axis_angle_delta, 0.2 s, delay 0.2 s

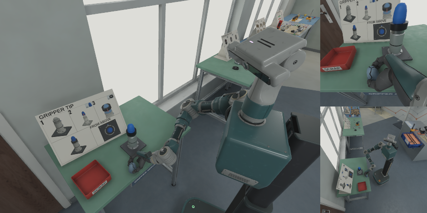R 482 87 23, 39 58 -72, 83 -56 0, 32, tips 15 24 124, 24 70 125, 7 72 125, -10 40 62, -21 39 56. Base. Camera 148 474 844, 33 -71 -63, -90 -43 1

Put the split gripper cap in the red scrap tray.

position: 2.0 2.1 4.8; rotation: 0.03 -0.05 1.00 6.7; gripper: 1.7; thumb: 0.0 0.3 0.0; index: 0.0 -0.2 0.0; middle: 0.0 -0.3 0.0; ring: 0.0 0.0 -0.3; little: 0.0 0.1 -0.3
base: 0.0 0.0 0.0
